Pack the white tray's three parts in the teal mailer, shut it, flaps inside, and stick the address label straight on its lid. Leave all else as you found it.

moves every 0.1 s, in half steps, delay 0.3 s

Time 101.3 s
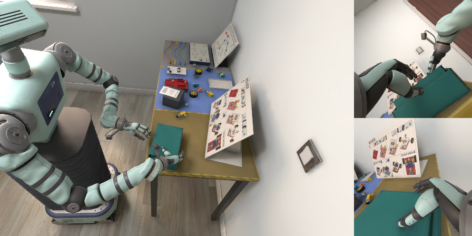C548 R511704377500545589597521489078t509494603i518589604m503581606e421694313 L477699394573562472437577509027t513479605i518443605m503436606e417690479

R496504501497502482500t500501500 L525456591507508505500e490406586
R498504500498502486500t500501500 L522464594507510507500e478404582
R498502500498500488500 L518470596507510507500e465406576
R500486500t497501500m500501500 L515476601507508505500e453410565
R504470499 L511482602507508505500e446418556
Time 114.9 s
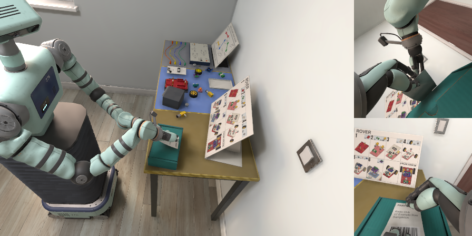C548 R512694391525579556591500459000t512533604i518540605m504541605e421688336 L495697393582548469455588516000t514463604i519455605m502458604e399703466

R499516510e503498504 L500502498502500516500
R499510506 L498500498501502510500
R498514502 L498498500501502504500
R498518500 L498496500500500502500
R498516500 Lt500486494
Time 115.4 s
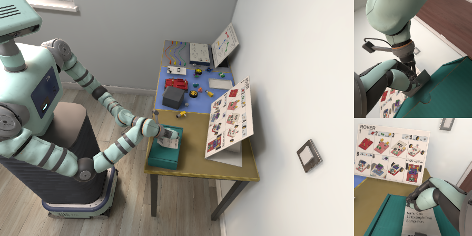C548 R513700398525578557591500459000t512533604i518540605m504541605e423686339 L494701393572563471440578519000t514463604i519455605m503458604e402701468

R498510500
hold
hold
R495486495 Lt500489496i498509496m501506497
R494472489 Lt500496499i499503499m501502499
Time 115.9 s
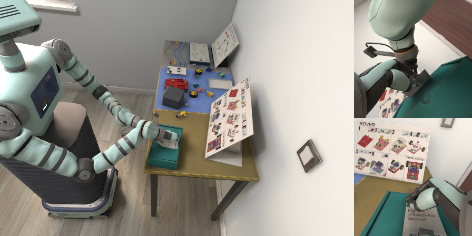C548 R514703398526578557591500459000t512533604i518540605m504540605e422687339 L494701393571564471439577519000t514464604i519455604m503458604e403701468

R493478477 Lt500501500i500499500m500499500
R491494467 Lt500501500i501499500m500499500
R492510475 Lt500502500i501498500m499498500
R496522488 Lt500502500i501498500m500497500
R497516496 Lt500507500i500494500m500493500
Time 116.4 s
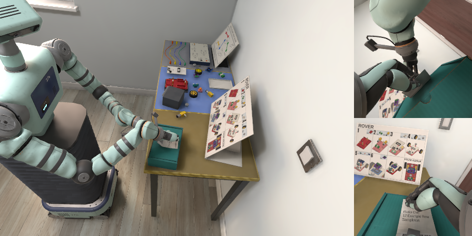C548 R513700394525578557591500459000t512533604i518540605m504540605e422687337 L494701393571564471439577519000t514465604i518454605m503456604e403701468

Lt500510500m500492501
R497486496 Lt499511500i499496501m501494501
R496474488 Lt499509500
R494478475 Lt499506500m501498500
R491494467e496498472 Lt499503500
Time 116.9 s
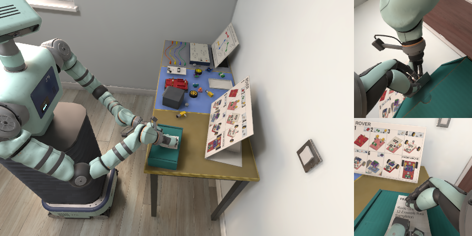C548 R512703391525578557591500459000t512533604i518540605m504540605e420688334 L494701393571564471439577519011t514472604i519448605m502449605e403701468

R493510477 Lt499501500i499500500
R496520488 Lt499499500
R498516498 L494498503
R498506500 L490498503t500498500
L488496504t500497500
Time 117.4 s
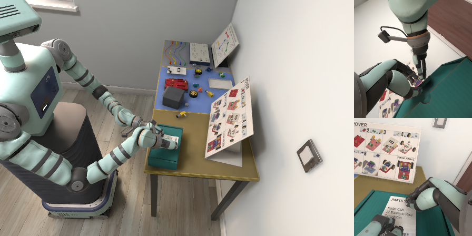C548 R511703385526578557591500459000t512533604i518540605m504540605e419688330 L494701393571564471439577519020t512479604i518447606m504446605e403701468

L488496504
Rt500504498 L488498502t500498500
L486496502
L482494503
Rt500504499 L482494505
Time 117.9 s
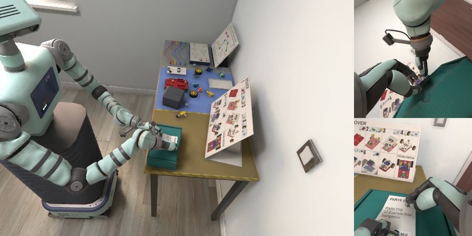C548 R511704385526578557591500459000t512532604i518540605m504537603e418689329 L492701394571564471439577519016t513475604i517447606m504446605e401701469

L484492504
L484494502
Ri500501500
L496496501
hold
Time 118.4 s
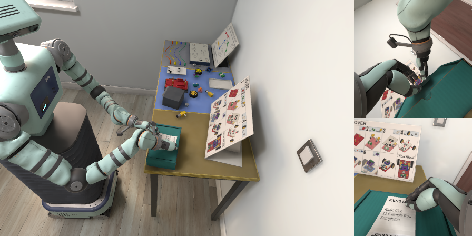C548 R511704385526578557591500459000t512532604i518540605m504537603e418689329 L488700394571564471439577519015t513475604i517447606m504446605e399702470

hold
hold
hold
L500498498
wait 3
R484484502500498500500 L509498507494500503500
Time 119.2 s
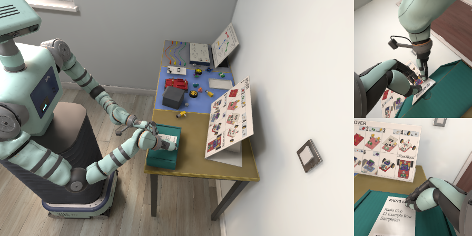C548 R511704385526578557591500459000t512532604i518539604m504537603e418689329 L487700394571564471439577519015t513475604i517447606m504446605e398703470

R466472505 L520498513489502506500e514492510
R453478509500498500500 L527496518485502506500e518490516
R445496512 L527496522483502507500
R459514508 L523496517485502506500
R480522503 L514498512490500503500
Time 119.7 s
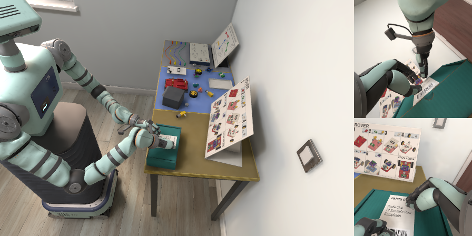C548 R507701385525578557592500460000t512532604i518539605m504540605e417690328 L490700396569564467437576516015t513475604i517447606m504446605e399702471

R494516501 L505512505496500503500
R496502501 L500522502
R490488501 L500516500
R482474505 L500504500
R467478507 L504484499t500502501
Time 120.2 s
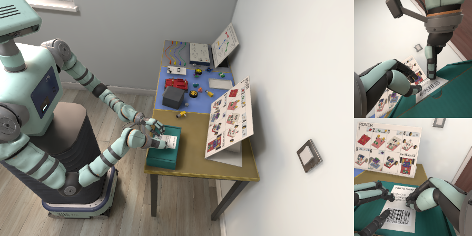C548 R500704387525578557592500460000t512532604i518540605m504540604e411695328 L495702399566563460434574509015t513475604i517447606m504446605e401701473

R453496509e475514496 L516468498
R464514505 L533476493
R482522503 L545494491
R494516501 L536510495
R498504500 L516520498
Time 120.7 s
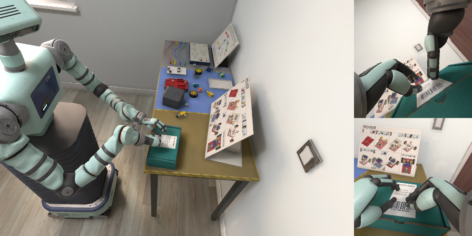C548 R492702388525578557592500460000t512532604i518540605m504540605e408697327 L498700399566563460434574509016t513475605i517447606m504446605e403700473

R499488504 L502516500
R500472512 L498502502
R503478524 L497486508e508494515
R505494532 L494470517t499503500e512490529
R501512524 L484458529e506490542
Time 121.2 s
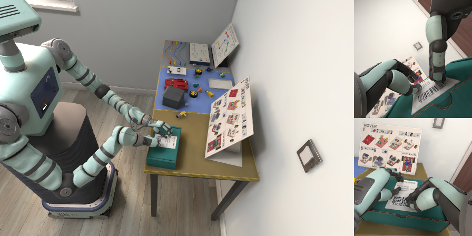C548 R491703389525578557592500460000t512533604i518540605m504540605e406698327 L504703398566563460434575509013t513473604i517447606m504446605e406698468

R499520510 L472452541e498490553
R497514505 L455452551t500499500e485492565
R498502500 L444452561t500499500
R504488499 L442454563
R514472498 L446458560
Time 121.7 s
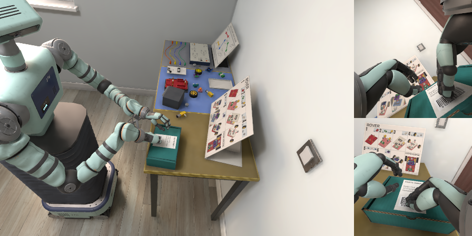C548 R492704394525578557592500460000t512533604i518540605m504540605e407698331 L500694405566564460434574509016t513476604i517447606m504446605e407696478

R533476493 L455464551
R545494491 L463470538
R533510491 L473478526
R513520494 L484488516
R502514498e501498494 L491492507
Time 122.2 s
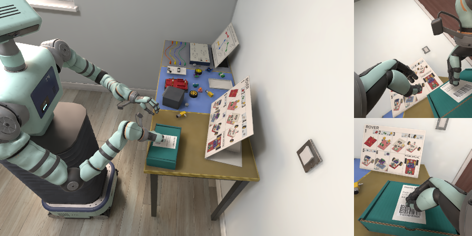C548 R497701393524578557592500461000t512533604i518540605m504540605e411696332 L485683420566564460434574509015t513475604i517447606m504446605e398694496

R498504500
R498504498
hold
L500498498
Rt501504499
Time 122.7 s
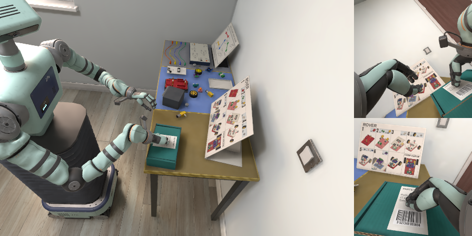C548 R501704393525578557592500460000t512533604i518540605m504540604e413694332 L482681423566563460434575509015t513475604i517447606m504446605e395693500

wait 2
R495490493t500502499i500501500m500503501 Lt500506500i500494499m500495500
R492474485t500493500i501510501m499510501 Lt500510500i500490499m500491500
R482460474t500484500i501519501m500518501 Li500491500
R471454466t500482500i500521500m500520500
R461450453m500514500
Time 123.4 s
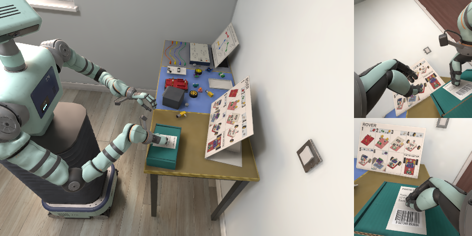C548 R500703392524578557592500460000t512533604i518541605m504541605e413694331 L482681423566563460434574509020t513477604i517444605m504444605e396693500

R452450444t500494500 Lm500499500
R447452443t501498500e477502455
R450456445t501500501m500501500
R457464452
R467470464
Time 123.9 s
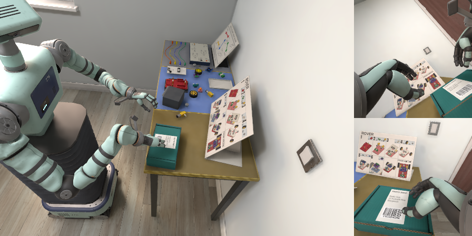C548 R491690379525578557592500460035t512515604i518563606m503562605e409695324 L482681423566563460434575509035t513485604i517437605m503437605e395693500

R476478477
R486486486
R493492493
hold
hold
